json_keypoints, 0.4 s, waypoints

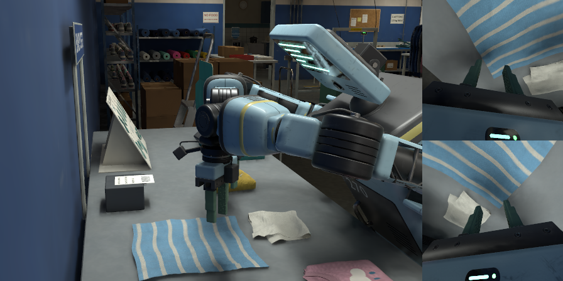R 473 -90 130, 0 1 -100, 72 -70 -1, 44. L 534 81 121, 0 3 -100, -65 -76 -2, 44. Base. Camera 750 979 515, -21 -95 -24, -98 22 0
{"right": {"points": [473.8, -92.0, 250.3, 450.3, -68.1, 130.7, 496.3, -112.7, 129.9]}, "left": {"points": [533.8, 76.6, 240.6, 512.9, 56.0, 119.9, 554.4, 105.0, 121.4]}, "base": [0.0, 0.0, 0.000]}

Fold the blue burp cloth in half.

{"right": {"points": [527.4, -117.4, 226.5, 495.7, -106.7, 106.9, 556.4, -127.3, 106.2]}, "left": {"points": [556.9, 96.0, 222.1, 527.8, 85.0, 101.8, 587.4, 108.7, 102.4]}, "base": [-0.2, -0.2, 0.000]}
